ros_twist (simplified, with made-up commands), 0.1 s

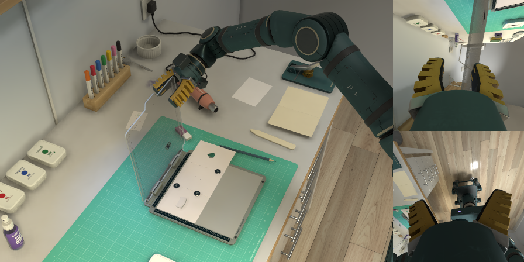R 555 57 1216, 0 0 -100, 0 -100 0, 87. L 134 829 999, -84 32 -43, -41 -90 13, 50. Camera -728 303 1870, 63 32 -71, 45 -89 0

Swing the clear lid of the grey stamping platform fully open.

right_twist: {linear: {x: 0.000, y: 0.000, z: 0.000}, angular: {x: 0.00, y: 0.00, z: 0.00}}
right_gripper: {position: 0.087}
left_twist: {linear: {x: -0.017, y: 0.088, z: -0.194}, angular: {x: -0.65, y: 0.82, z: -0.57}}
left_gripper: {position: 0.049}
